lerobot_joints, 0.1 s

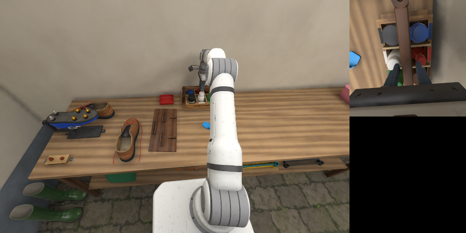R joints 9 58 56 0 66 82, 766 -109 144, 0 -1 -100, 100 -1 0, 36. Torso joints 484. Base. Head -5 50. Camera 1 143 761, 64 -6 -77, -9 -100 0
{"j1.pos": 8.7, "j2.pos": 58.2, "j3.pos": 55.8, "j4.pos": -0.3, "j5.pos": 65.8, "j6.pos": 81.8, "grip.pos": 33, "t1.pos": 484.3, "forward.pos": 0.0, "left.pos": 0.0, "turn_left.pos": 0.0, "pan.pos": -4.9, "tilt.pos": 50.1}

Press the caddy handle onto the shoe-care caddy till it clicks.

{"j1.pos": 8.7, "j2.pos": 58.3, "j3.pos": 55.7, "j4.pos": -0.3, "j5.pos": 66.0, "j6.pos": 81.8, "grip.pos": 34, "t1.pos": 484.3, "forward.pos": 0.2, "left.pos": 0.0, "turn_left.pos": 0.0, "pan.pos": -4.9, "tilt.pos": 50.1}
